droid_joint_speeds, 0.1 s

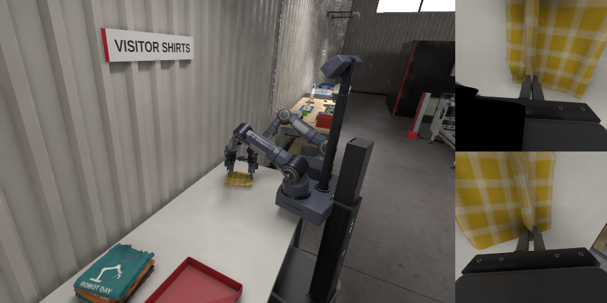R joints -15 69 12 88 -65 50 36, 501 -26 34, 15 -20 -97, 58 -77 25, 9. L joints 1 68 12 71 -34 37 -115, 613 74 42, 15 -20 -97, -58 77 -25, 3. Torso joints 589. Base. Camera -444 1265 889, 62 -68 -39, -72 -69 4

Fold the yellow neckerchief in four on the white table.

[0.18, 0.02, 0.11, -0.03, 0.09, -0.10, -0.19, 0.95, -0.07, 0.16, -0.06, -0.21, -0.01, 0.22, 0.01, 0.98, 0.000, 0.000, 0.000, 0.00]
